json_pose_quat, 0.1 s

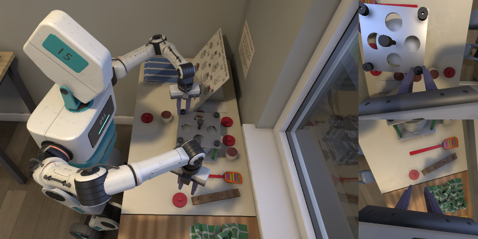R 520 -120 193, 0 0 -100, 98 -17 0, 40. L 405 278 152, 0 0 -100, -92 -39 0, 28. Base. Camera 558 -571 1172, -12 61 -78, 97 25 5
{"right": {"position": [0.520, -0.120, 0.193], "rotation": [0.001, 0.766, 0.643, 0.000], "gripper": 0.040}, "left": {"position": [0.405, 0.278, 0.152], "rotation": [0.000, -0.835, 0.551, -0.001], "gripper": 0.028}, "base": [0.000, 0.000, 0.000]}

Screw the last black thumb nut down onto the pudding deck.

{"left": {"position": [0.406, 0.276, 0.152], "rotation": [0.000, -0.677, 0.736, -0.001], "gripper": 0.000}}
